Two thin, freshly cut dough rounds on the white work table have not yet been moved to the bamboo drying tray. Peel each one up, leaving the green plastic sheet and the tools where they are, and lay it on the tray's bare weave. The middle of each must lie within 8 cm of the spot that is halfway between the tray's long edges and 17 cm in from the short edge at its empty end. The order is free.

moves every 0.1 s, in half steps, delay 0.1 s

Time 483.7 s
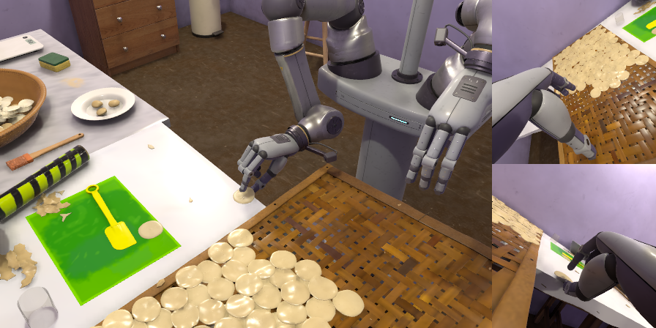C537 R492673449443574463438432460004t517533637i524571638m506537598r489531588 L570617399500600501565500576106t517512636i528385637m505384638r482384634

R502496499t500505500i500496500
Rt500505500i500495500
Rt500505500i500495500
Rt499505500i499495500
R503500501t499506499i499495500
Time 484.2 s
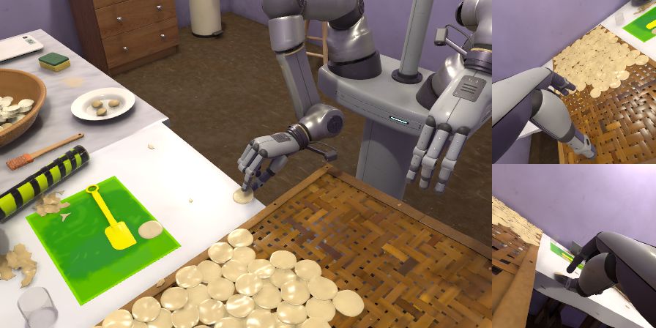C537 R492673448443574463438432460000t517539637i524564638m505537599r489531588 L570617399500600500565500576106t517512636i528385637m506384638r482384634

Rt499507499i499495500
Rt499507499i499495500
Ri500495500
Rt499506499i500495499
Rt499507499i500494498
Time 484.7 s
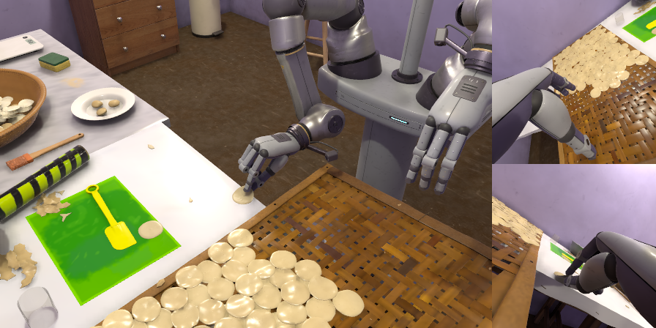C537 R492673449443574463438432460000t518542638i523558639m506538599r489531588 L570617399500600500565500576106t517512636i528385637m506384638r482384634

Rt499508499i500494498
Rt499509499
Rt499508498i499496499
Rt500513496i499491497m500498496r500499496
Ri499490497m500498495r500498495
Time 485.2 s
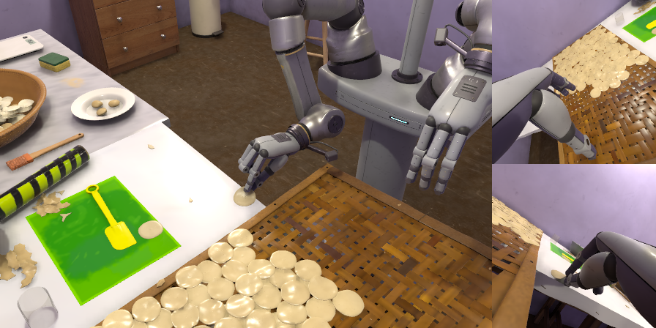C537 R492673449443574463438432460000t517542639i523558639m505538599r489531588 L570617399500600500565500576106t517512636i528385637m505384638r482384634

hold
Rm500498495r500499495
R500490496500498500500t500514496m500498495r500499495
R500474491500496500500i499490497r500499495
R510460479500492500500m500498495r500499495
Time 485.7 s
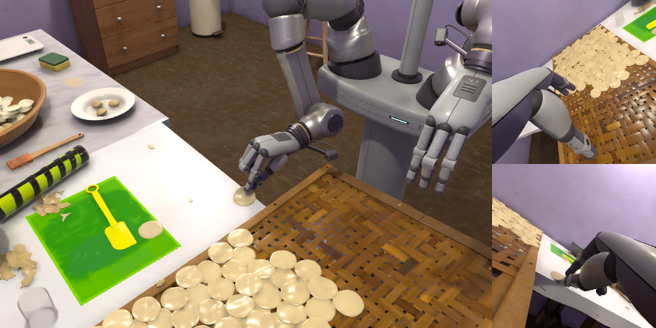C537 R492671448444574463438432460000t517542639i523557639m506537597r489529580 L570617399500600500565500576106t517512636i528385637m505384638r482384634

R521454465502490499500m500498495r500499495
R537454453502488499500r500500496
R554458442499484498500m500498495r500500496
R565466434499482498500m500498495r500501497
R575474431502480499500
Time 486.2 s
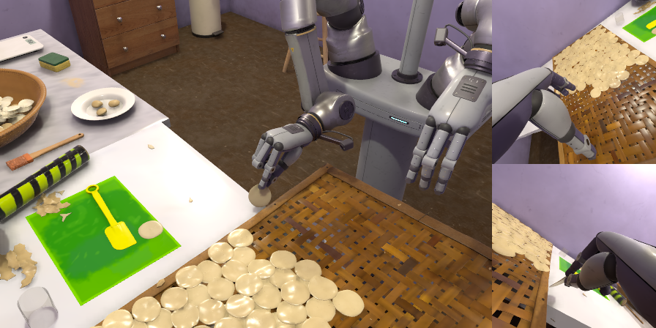C537 R504659434450574456444433451000t517542639i523557639m506537595r489528573 L570617399500600500565500576106t517512636i528385637m505384638r482384634

R581482433502478499500m500498495
R581486435502478499500m500498495
R582490437499478498500
R587494437499476498500m500498495
R588500438502476499500m500498495
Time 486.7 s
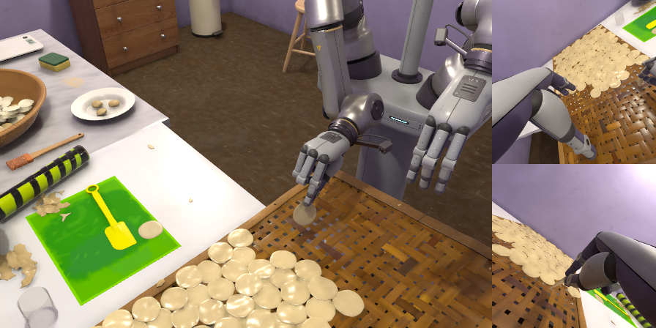C537 R524656417459575449453434441000t517542639i523557639m506536593r489529572 L570617399500600500565500576106t517512636i528385637m506384638r482384634

R589504440502478499500
R588510443501480497500m500498495
R589514445499480498500
R590518446499482498500m500498495
R586522453500486500500
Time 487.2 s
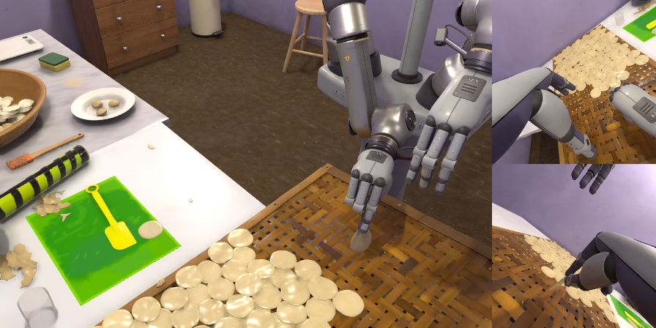C537 R548658400470576443464435432000t517542639i523557639m506535591r489529572 L570617399500600500565500576106t517512636i528385637m506384638r482384634

R579528461500490500500m500499495
R570534470m500499495
R555534481
R541532493m500499495
R524528499m500499495
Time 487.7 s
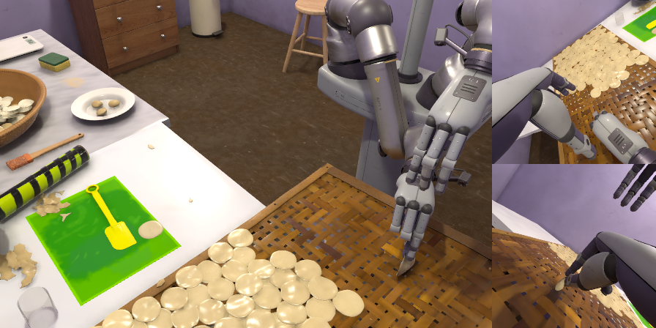C537 R567666392473577442468436430000t517542639i523557639m505534589r489529572 L570617399500600500565500576106t517512636i528385637m505384638r482384634

R513522504m500499496
R505512506t500511496i499493497m500499498r500500502
R502504504t500504498i500500499m500500503r500500508
Rt500496498i501508500m500500509r500501510
Rt500494499i501509500m500501508r500502510
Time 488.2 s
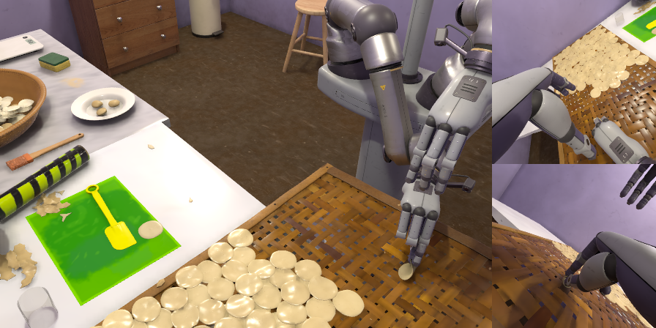C537 R570670392473577441468436430000t517543638i523558639m506534588r489528576 L570617399500600501565500576106t517512636i528385637m505384638r482384634

Rt499492499i501510499m500502508r500502509
Rt498495500i500504499m500503505r500501507
Rm500502504
Rm500501503
R502500504t499496500i500502500
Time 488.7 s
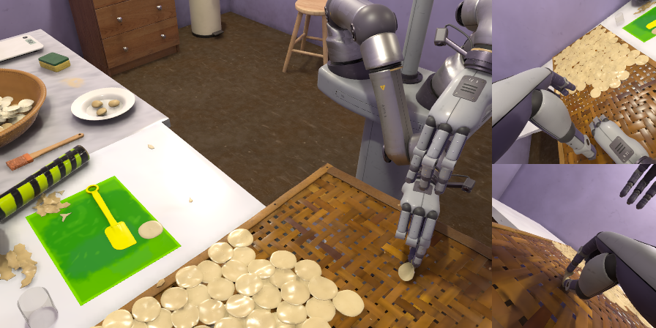C537 R570670392473577441468436430000t517536637i524567638m506536597r489530588 L570617399500600500565500576106t517512636i528385637m506384638r482384634

R504498509t499497500i500501500
R508496516t499492500i501505500
R508494521t499496500i500501500
R508488521t500493500i501506500
R510480520
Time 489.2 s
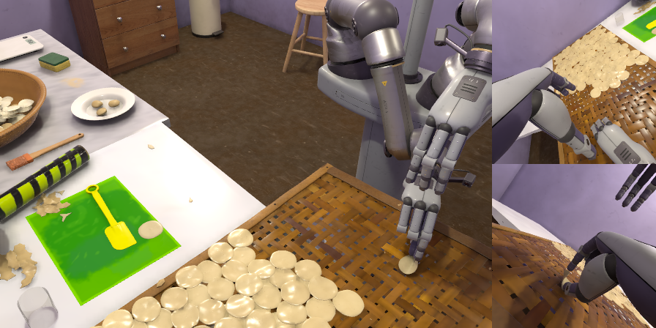C537 R571669396473577441468436430006t516531637i524570638m506536599r489530588 L570617399500600501565500576106t517512636i528385637m505384638r482384634

R506482513t500498500
R503492505i500501500
Rt500501500
hold
Rt500499500i500501500
R489494501t501493500i501507500
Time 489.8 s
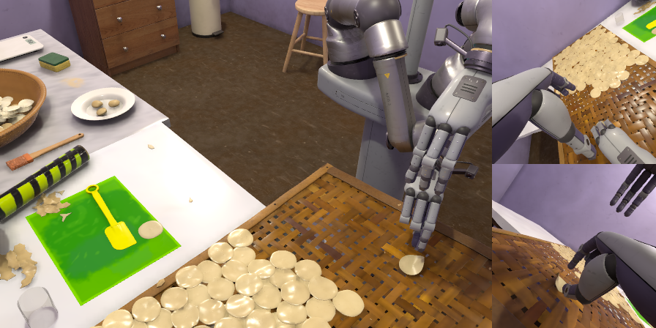C537 R572666398473577441468436430010t516528637i525574638m505536599r489530588 L570617399500600500565500576106t517512636i528385637m505384638r482384634

R475484504504500503500t500488500i501512500
R454476507507498505500t500489500i501511500
R436472510510498506500
R417470512513498507500
R408472512516498510500
